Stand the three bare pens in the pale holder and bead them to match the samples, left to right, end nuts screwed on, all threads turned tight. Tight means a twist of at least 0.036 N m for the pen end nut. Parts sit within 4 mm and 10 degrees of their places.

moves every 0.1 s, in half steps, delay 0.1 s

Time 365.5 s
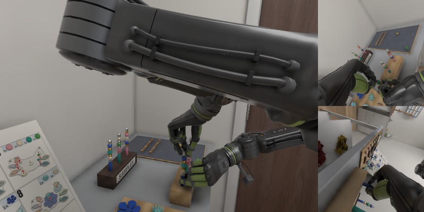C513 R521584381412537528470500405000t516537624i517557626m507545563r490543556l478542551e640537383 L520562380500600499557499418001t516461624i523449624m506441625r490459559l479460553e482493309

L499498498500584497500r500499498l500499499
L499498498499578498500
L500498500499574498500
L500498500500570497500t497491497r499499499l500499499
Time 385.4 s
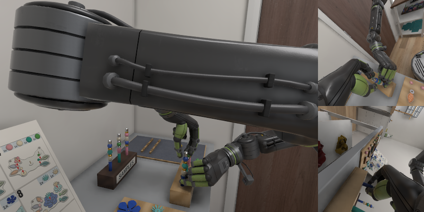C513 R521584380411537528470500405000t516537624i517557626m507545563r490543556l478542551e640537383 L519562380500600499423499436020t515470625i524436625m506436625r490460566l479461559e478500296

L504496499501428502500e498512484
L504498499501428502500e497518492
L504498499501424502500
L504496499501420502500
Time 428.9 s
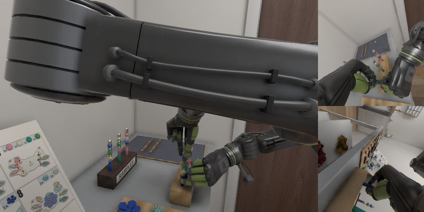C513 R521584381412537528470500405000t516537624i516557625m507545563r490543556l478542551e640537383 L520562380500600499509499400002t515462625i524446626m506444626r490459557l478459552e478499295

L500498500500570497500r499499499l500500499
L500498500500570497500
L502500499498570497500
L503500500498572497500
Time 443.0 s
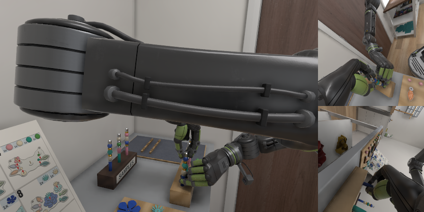C513 R521584381412538528470500405000t516538624i517557625m507545563r490543556l478542551e640537383 L520563380500600501416500445010t515466624i524441626m506441625r490460566l479461560e478503298

Lt500498500
Lt501494498i499503498m500502498r500500499l500500499
Lt502488496i498506497m500505497r500500497l500500498
Lt502483493i498508496m500507496l501500497
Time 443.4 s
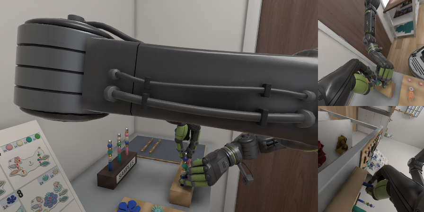C513 R521584381412538528470500405000t516538624i517557626m507545563r490543556l478542551e640537383 L520563380500600501416500445005t515465625i524445626m506445626r490460566l479461560e478503298

Lt502484494r500500497
L503496498500504500500i498509497m499508496r500500497l501499497
L503496498500524500500
L502496499500544500500r500500497l500500498
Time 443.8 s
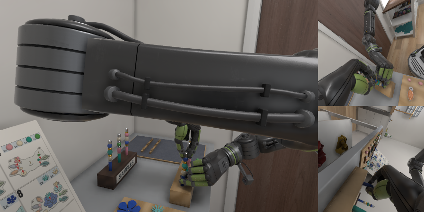C513 R521584381412538528470500405000t516538624i517557626m507545563r490543556l478542551e640537383 L520563380500600501415500448003t515463624i524446625m506445625r490460562l479461556e478503298

L502498499500548500500r500500497l500500498
L502498499500546500500
L503496498498546501500t500485495r500499497l500499498
L504496499498546501500
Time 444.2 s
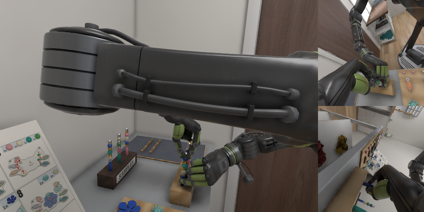C513 R521584381412538528470500405000t516538624i517557626m507545563r490543556l478542551e640537383 L520563380500600501403500477001t517462624i524446626m505445625r490460559l479460554e479503306

L503496500498544501500e514492547
L502496499498544501500t498486494r500499499l500499499
L503496498500544500500
L504496499500544500500
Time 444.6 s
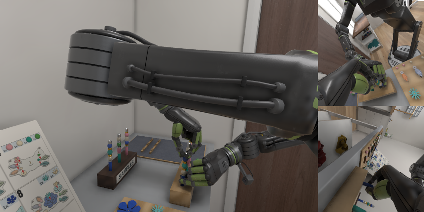C513 R521584381412538528470500405000t516538624i517557626m507545563r490543556l478542551e640537383 L520563380500600501401500515001t517461624i524445626m505446624r490459557l478459552e482502315

L504496499498546501500t496486495i498509496m501505498r500499499l500499499
L503496500498544501500
L503496500500532500500e515494531
L503496498500520500500
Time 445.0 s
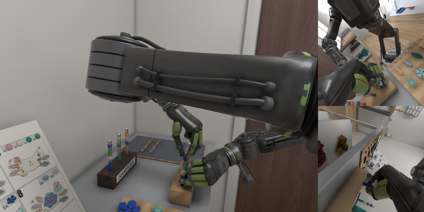C513 R521584381412538528470500405000t516538624i517557626m507545563r490543556l478542551e640537383 L520563380500600501411500546001t515462624i524445626m506447624r490458556l478458551e486503323

L502496496501514502500t499489496m500502499r499499500
L503498498500494500500t498491497i498508497m500501500
hold
hold
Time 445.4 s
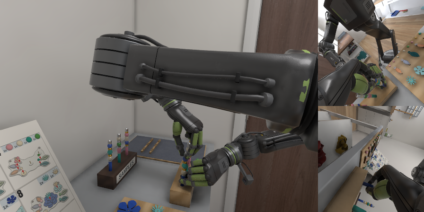C513 R521584381412538528470500405000t516538624i517557626m507545563r490543556l478542551e640537383 L520563380500600501413500549001t514462624i524444626m506447624r490457556l478458551e487502325

hold
hold
L502496499500524500500
L502494499500546500500t500491497
L503496500500544500500t501491497i498509497
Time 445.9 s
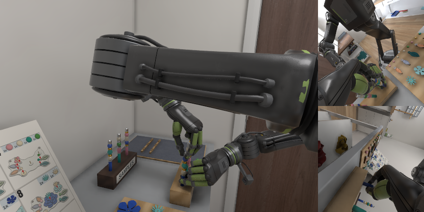C513 R521584381412538528470500405000t516538624i517557626m507545563r490543556l478542551e640537383 L520563380501600501416500555001t514462624i524444626m506447625r490457556l478458551e487503326

Rt505522491i504475488 L503496500501534502500t501490496
L503496498500530503500t501489496i498510496m500502499e516494525
L503496498498532501500t501488496i497511496m500503499
Ri505476489 L503496498500536500500
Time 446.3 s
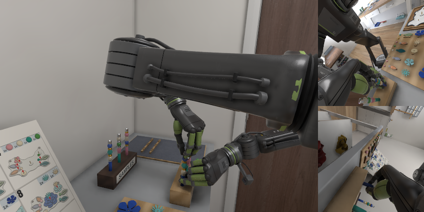C513 R521584381412538528470500405000t516538624i516557625m507545563r490543556l478542551e640537383 L520563381500600501435499576001t514462624i525444626m506447625r490457556l478458551e491502332

L503496498500538500500
L502496499500526500500t501487496i497512496
hold
hold
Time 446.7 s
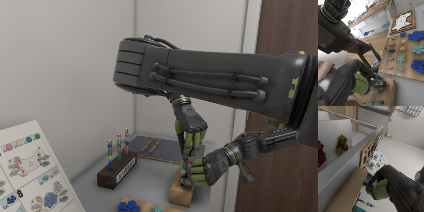C513 R521584381412538528470500405000t516538624i516557625m507545563r490543556l478542551e640537383 L520563381501600501456500590001t514462624i524444626m506448625r490457556l478458551e493502335

L503496498501500502500i497512495
L503496498t502485495i497513495
Lt502484494m500503499
Rt503516494i504481492 Lt501488496i497509497m500502499
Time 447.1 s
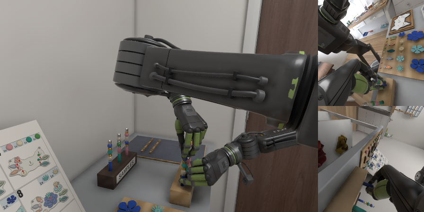C513 R521584381412538528470500405000t516538624i516557625m507545563r490543556l478542551e640537383 L520563381500600501456499590000t514462624i525445626m506448625r490457556l478458551e493502335

Rt501506498i501493498 Lt500496499i498503499m500501500
Rt500499500i499501500 Lt500502500i499499500m500499500
R503498498t499497500i497503500 Lt500504500i500497500m500497500
Rt500495500i499504499 Lt500505500i500495500m500495500
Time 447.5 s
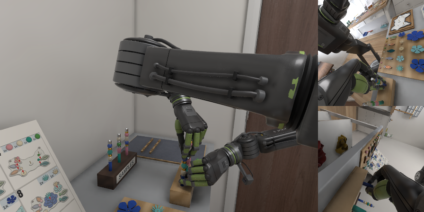C513 R521583381412538528470500405000t516537624i518558626m507545563r490543556l478542551e640537383 L520563380500600501456499590002t514462624i525444627m506448625r490457556l478458551e493502335

Rt500488500i499511499m500501503r500498504l500498504 Lt500509500i500490499m500487500r500502503l501502504
Ri499509500m500499505r500499504l500499503 Lt501506500i499492499r500501503l500501503
Rt499493500i499505500m500497506r500498507l501498506 Lt501503500i499496499m500493500r500502507l501502506
Rm499499506l501500503 Li499501500m500499500r500500504l500501503
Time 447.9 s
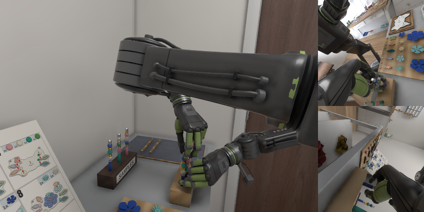C513 R521584381412538528470500405014t516527624i515568625m507545566r490541559l478540553e640537383 L520562381500600501456499590020t514471624i525435626m506437625r490458558l478459553e493502335

Rr500500504l500500503 Lr500500504l500500503
Rm500501504r500500502l500500502 Lr500500502l500500502
Rr500500502 Lr500500502
Rr500500502 L503494498r500500502
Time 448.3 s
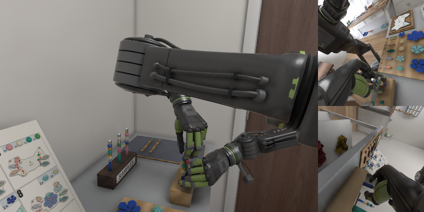C513 R521584381412538528470500405016t515525624i515569625m506543572r490541564l478540558e640537383 L520562381500600501456499590020t515471624i524436626m506436625r490459564l478460558e493502335

R508498497m500500502r500500502l501500501 L503486498r500500501l501500501
R515496494 L502474496r500501501
R532488489 L504460485e496480491
R547480486l500499501 L505452476500496500500r500501501l500501501e490474480
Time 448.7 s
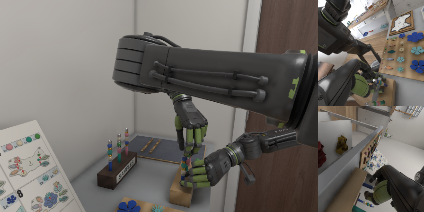C513 R523583380412538528470500405016t515525624i515569625m507543574r490541566l479540559e641537383 L520559380500600501456499590020t515471624i524436626m506436625r490459565l479460559e493501335

R554476483 L504466482500476500500
R552474482500498500500 L504486492500452500500
R532482489 L503498498500426500500
L500500497500406500500e469504443
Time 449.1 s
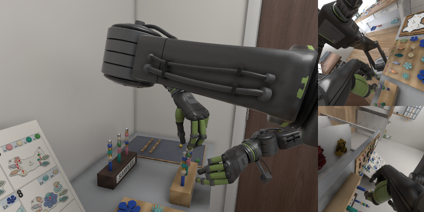C513 R534579377412538528470500405016t515525624i515569625m507543574r490541566l478539560e652533387 L521553377500600501435499576020t515471624i524436626m506436625r490460566l478461560e490498329

L500500497500396500500
L502498496502392499500
L503496498502392499500
R506496498 L504496499502394499500e478504412
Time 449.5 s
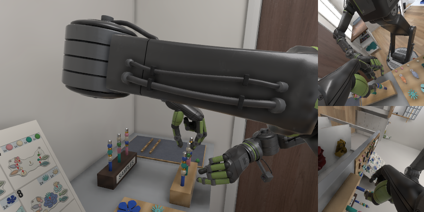C513 R533578377412538527471500404016t515525624i515569625m507543574r490541566l478539560e653532388 L520554377500600501400500507020t515471624i524436626m506436625r490460566l478461560e482500313

L504498499501396502500
L504498499501398502500
L503496498503406500500
L502496499503416500500
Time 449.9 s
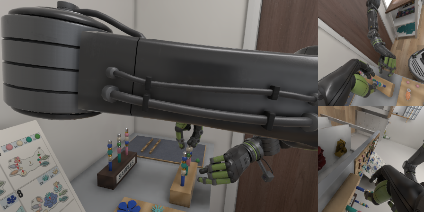C513 R534578377412538527471500404016t515525624i515569625m507543574r490541566l478539560e653532388 L520554377500600500424500435020t515471624i524436626m506436625r490460566l478461560e478501295

L502496499502420499500
R502498499 L504496499502422499500
L504498499503420500500
L503498500501418502500
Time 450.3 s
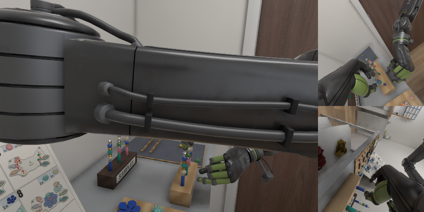C513 R534578377412538527471500404016t515525624i515569625m507543574r490541566l478539560e653532388 L520554377500600501474501404020t515471624i524436626m506436625r490460566l478461560e478504287

L503496500500416500500
L503496500502414499500e505472555
L502498499501406502500
L502496499501400502500
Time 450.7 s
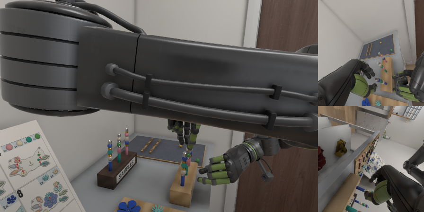C513 R534578377412538527471500404016t515525624i515569625m507543574r490541566l478539560e653533388 L520554377501600501536501407020t515471624i524436626m506436625r490460566l478461560e478500294

L503496500501418502500
L502498499498444501500
L500498497498470501500
L502498496
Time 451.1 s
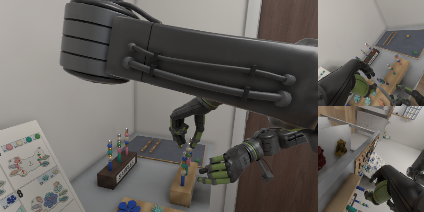C513 R534578377412538527471500404016t515525624i515569625m507543574r490541566l478539560e653532388 L520553377500600501579501438020t515471624i524436626m506436625r490460566l478461560e482495312

hold
hold
hold
hold
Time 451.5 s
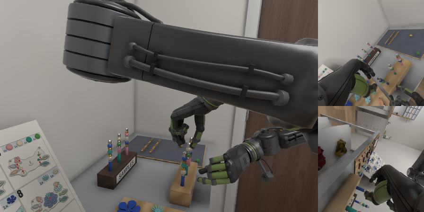C513 R534578377412538527471500404016t515525624i515569625m507543574r490541566l478539560e653532388 L520553377500600501580501440020t515471624i524436626m506436625r490460566l478461560e483495313

hold
hold
R507500527 L507492513500488500500
R513502555501500502500 L512486531500478500500
R508506573 L517486544500470500500e532478565
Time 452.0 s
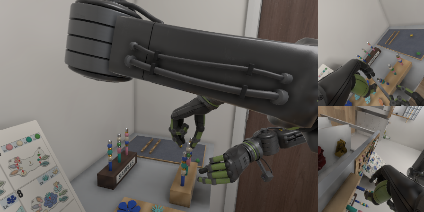C513 R534578379412538527471500404016t515525624i515569625m507543574r490541566l478539560e653533388 L520553378500600501582501443020t515471624i524436626m506436625r490460566l478461560e484494315

R496510572 L518488549500466500500e536480567
R476512549 L517494547500466500500e541488567
R462514523 L516502545500466500500
R460514507 L513506535500472500500
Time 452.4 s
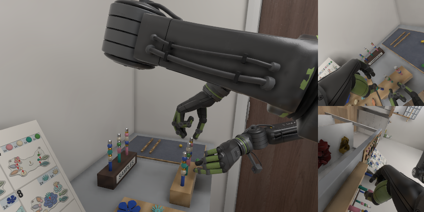C513 R533581394411537527471500404016t515525624i515569625m507543574r490541566l478539560e649535386 L524551389500600500593500464020t515471624i524436626m506436625r490460566l478461560e492490330

R469510505 L512506523500476500500
R485506503 L508502511500468500500e531486532
L506498501500452500500e538468532
L504496499501438502500e545466534
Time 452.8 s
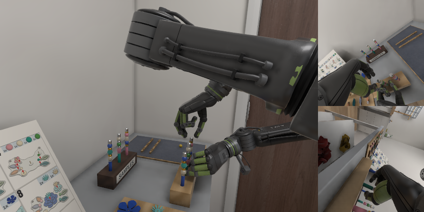C513 R526584395411537527471500404016t515525624i515569625m507543574r490541566l478539560e641537383 L526553395501600500599499486020t515471624i524436626m506436625r490460566l478461560e499489339

L502496499501430502500e547472535
L502498499500426500500e546480533
L500496497500426500500e538490529
L500496497501438502500
